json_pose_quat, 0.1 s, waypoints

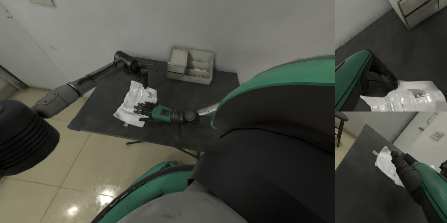R 359 -174 759, 35 23 -91, 76 50 42, 30, tips 55 104 74, 27 143 97, 4 154 102, -18 145 97, -40 123 86. L 533 -245 825, -11 -2 -99, -73 68 7, 0, tips 13 -41 125, 16 -53 126, 6 -45 63, -10 -43 56, -22 -42 51. Camera 117 -46 1274, 40 -38 -84, -59 -80 8
{"right": {"position": [0.359, -0.174, 0.759], "rotation": [0.101, 0.462, 0.861, 0.187], "gripper": 0.030, "thumb": [0.055, 0.104, 0.074], "index": [0.027, 0.143, 0.097], "middle": [0.004, 0.154, 0.102], "ring": [-0.018, 0.145, 0.097], "little": [-0.040, 0.123, 0.086]}, "left": {"position": [0.533, -0.245, 0.825], "rotation": [0.055, 0.401, -0.914, -0.014], "gripper": 0.000, "thumb": [0.013, -0.041, 0.125], "index": [0.016, -0.053, 0.126], "middle": [0.006, -0.045, 0.063], "ring": [-0.010, -0.043, 0.056], "little": [-0.022, -0.042, 0.051]}}

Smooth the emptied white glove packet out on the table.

{"right": {"position": [0.357, -0.173, 0.745], "rotation": [0.104, 0.463, 0.860, 0.187], "gripper": 0.031, "middle": [0.005, 0.153, 0.102]}, "left": {"position": [0.533, -0.246, 0.826], "thumb": [0.016, -0.058, 0.118], "index": [0.019, -0.037, 0.119], "middle": [0.006, -0.044, 0.063], "little": [-0.021, -0.041, 0.052]}}
